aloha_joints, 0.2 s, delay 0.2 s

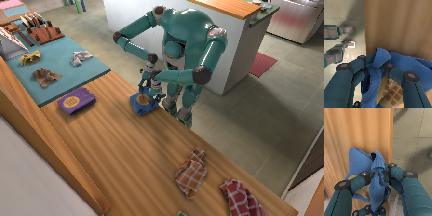R joints 69 40 -85 128 -147 87 105, 366 -60 825, 47 6 -88, -88 0 -47, 3, tips 0 -11 143, 12 8 144, -12 10 145. L joints 86 45 -95 110 -106 64 88, 387 79 817, 7 -6 -100, 100 1 7, 1, tips 0 8 142, 12 -11 145, -12 -10 145. Torso joints 486. Base. Camera 973 759 1761, -46 -48 -74, -72 70 0
[1.495, 0.777, -1.657, 1.927, -1.845, 1.112, 1.533, 0.01, 0.000, 0.008, 0.142, 0.012, -0.011, 0.145, -0.012, -0.010, 0.145, 1.200, 0.702, -1.492, 2.226, -2.557, 1.517, 1.826, 0.02, 0.000, -0.011, 0.143, 0.012, 0.008, 0.144, -0.012, 0.010, 0.145, 0.486, 0.000, 0.000, 0.000]

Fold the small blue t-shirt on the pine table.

[1.516, 0.789, -1.640, 1.928, -1.810, 1.127, 1.514, 0.00, 0.000, -0.013, 0.130, 0.012, 0.007, 0.137, -0.012, 0.008, 0.136, 1.223, 0.716, -1.458, 2.218, -2.486, 1.507, 1.798, 0.00, 0.000, 0.013, 0.129, 0.012, -0.009, 0.136, -0.012, -0.008, 0.136, 0.486, 0.000, 0.000, 0.000]
